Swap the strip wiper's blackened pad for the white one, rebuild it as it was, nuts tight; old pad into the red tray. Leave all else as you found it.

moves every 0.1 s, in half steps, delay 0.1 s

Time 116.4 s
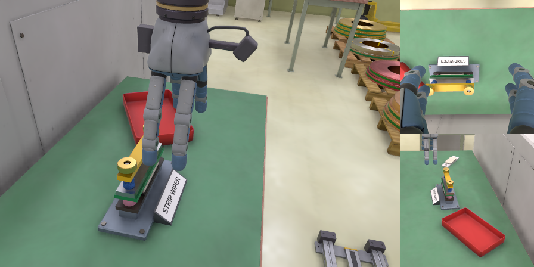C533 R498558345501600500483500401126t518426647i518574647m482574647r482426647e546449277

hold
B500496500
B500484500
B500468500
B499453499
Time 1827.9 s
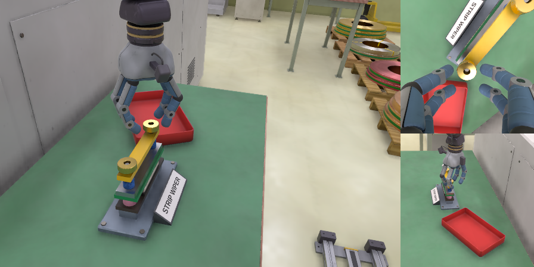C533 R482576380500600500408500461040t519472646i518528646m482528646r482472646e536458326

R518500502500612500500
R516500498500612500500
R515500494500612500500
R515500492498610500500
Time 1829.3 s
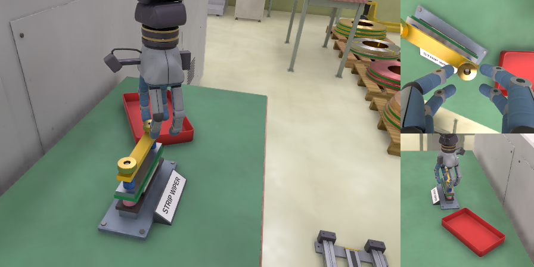C533 R487576378500600500461500592035t519474646i518526646m482526646r482474646e540456324

Ri500495500m500495500r500505500
Rt500499500i500499500m500499500r500501500
Rt500503499i500494498m500494498r500506498
Rt500506498i500490497m500492497r500508497
R500500500500498500500t500505499i500492498m500494498r500506498
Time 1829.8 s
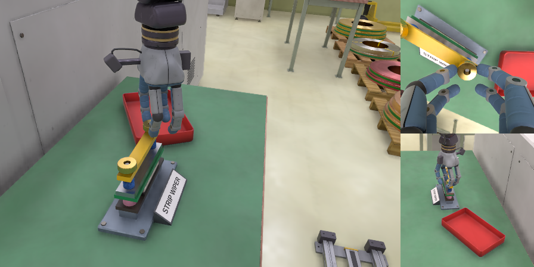C533 R487576378500600500461500592027t519478646i518521646m482519646r482481646e540456324

R500500500500490500500t500505499
R498500502500478500500i500492498m500499500r500501500
R496500504500460500500m500499500r500501500
R495500509500440500500t500506499i500490497m500498500r500503500
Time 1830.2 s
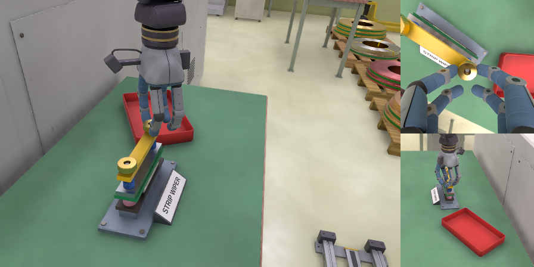C533 R487576378500600500452500588025t519479646i518521646m482514644r482486644e540456324

R491500509502414500500t500505499i500492498m500499500r500501500
R487500510502396500500
R485500508502386500500t499505498i500491497m500499500r500501500
R485500508500386500500t499507498i500490497m500497499r500502499
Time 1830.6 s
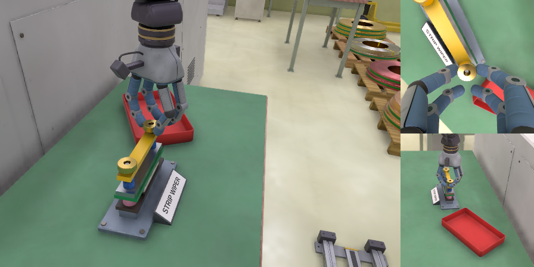C533 R485576379500600500415500552025t519480646i518520646m482513644r482488644e538457325

R484498502500386500500t499506498i500492498m500499500r500501500
R482498498502384500500
R483500496502384502500t499507498i500490497m500499500r500501500
R485500492500384500500t500505498i500492497m500501500r500499500
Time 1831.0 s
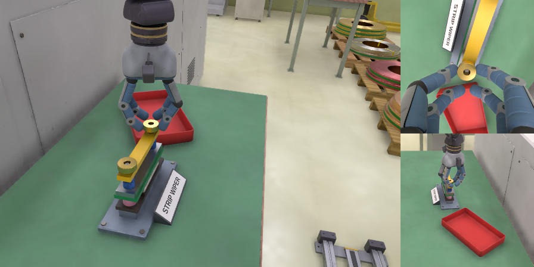C533 R482576380500600500406500465025t519479647i518520647m482512644r482488644e536458326

R485500490500384500500t500507498i500492497m500499500r500501500
R488500485502384500500t500506498i500493498m500502500r500499500
R492498485502386502500
R492500485500386502500t499508498i500492498m500499500r500501500
